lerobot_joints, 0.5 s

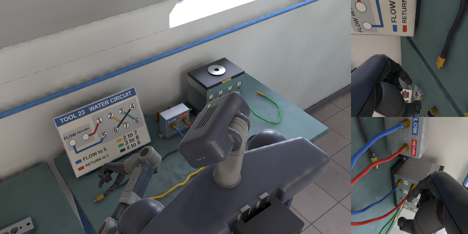R joints 17 18 -16 107 -33 -80 -35, 500 -378 168, 1 -82 -58, 99 9 -12, 18, tips 15 24 125, 15 70 125, 6 44 74, -10 40 66, -21 39 59. L joints 3 41 -58 80 -26 -114 18, 507 162 114, -15 81 -57, -99 -9 12, 19, tips 15 -23 124, 15 -71 126, 6 -43 74, -10 -40 66, -21 -39 59. Torso joints 657. Base. Camera -329 404 1220, 61 -43 -67, -57 -82 0
{"right_j1.pos": 16.7, "right_j2.pos": 18.3, "right_j3.pos": -15.6, "right_j4.pos": 107.2, "right_j5.pos": -32.7, "right_j6.pos": -79.8, "right_j7.pos": -35.1, "right_grip.pos": 19, "right_thumb_x.pos": 15.1, "right_thumb_y.pos": 23.6, "right_thumb_z.pos": 124.6, "right_index_x.pos": 15.2, "right_index_y.pos": 70.4, "right_index_z.pos": 125.1, "right_middle_x.pos": 6.3, "right_middle_y.pos": 43.5, "right_middle_z.pos": 74.4, "right_ring_x.pos": -9.7, "right_ring_y.pos": 40.2, "right_ring_z.pos": 66.2, "right_little_x.pos": -21.4, "right_little_y.pos": 39.0, "right_little_z.pos": 59.4, "left_j1.pos": 3.4, "left_j2.pos": 40.6, "left_j3.pos": -57.9, "left_j4.pos": 79.7, "left_j5.pos": -25.6, "left_j6.pos": -113.6, "left_j7.pos": 17.8, "left_grip.pos": 20, "left_thumb_x.pos": 15.4, "left_thumb_y.pos": -22.9, "left_thumb_z.pos": 124.3, "left_index_x.pos": 15.0, "left_index_y.pos": -70.9, "left_index_z.pos": 125.6, "left_middle_x.pos": 6.2, "left_middle_y.pos": -43.1, "left_middle_z.pos": 73.8, "left_ring_x.pos": -10.1, "left_ring_y.pos": -39.9, "left_ring_z.pos": 65.8, "left_little_x.pos": -21.1, "left_little_y.pos": -39.4, "left_little_z.pos": 59.2, "t1.pos": 657.1, "forward.pos": 0.0, "left.pos": 0.0, "turn_left.pos": 0.0}

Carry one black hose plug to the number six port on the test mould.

{"right_j1.pos": 16.7, "right_j2.pos": 18.3, "right_j3.pos": -15.6, "right_j4.pos": 107.2, "right_j5.pos": -32.7, "right_j6.pos": -79.8, "right_j7.pos": -35.1, "right_grip.pos": 19, "right_thumb_x.pos": 15.2, "right_thumb_y.pos": 23.6, "right_thumb_z.pos": 124.7, "right_index_x.pos": 15.1, "right_index_y.pos": 70.5, "right_index_z.pos": 125.2, "right_middle_x.pos": 6.3, "right_middle_y.pos": 43.2, "right_middle_z.pos": 74.4, "right_ring_x.pos": -10.6, "right_ring_y.pos": 40.2, "right_ring_z.pos": 65.7, "right_little_x.pos": -21.2, "right_little_y.pos": 39.0, "right_little_z.pos": 59.4, "left_j1.pos": -0.3, "left_j2.pos": 41.7, "left_j3.pos": -55.7, "left_j4.pos": 63.3, "left_j5.pos": -23.9, "left_j6.pos": -100.8, "left_j7.pos": 24.5, "left_grip.pos": 20, "left_thumb_x.pos": 15.4, "left_thumb_y.pos": -23.0, "left_thumb_z.pos": 124.3, "left_index_x.pos": 15.0, "left_index_y.pos": -70.8, "left_index_z.pos": 125.5, "left_middle_x.pos": 6.3, "left_middle_y.pos": -43.5, "left_middle_z.pos": 73.6, "left_ring_x.pos": -10.2, "left_ring_y.pos": -39.8, "left_ring_z.pos": 65.7, "left_little_x.pos": -20.8, "left_little_y.pos": -39.4, "left_little_z.pos": 59.3, "t1.pos": 657.1, "forward.pos": 0.0, "left.pos": 0.1, "turn_left.pos": 0.0}
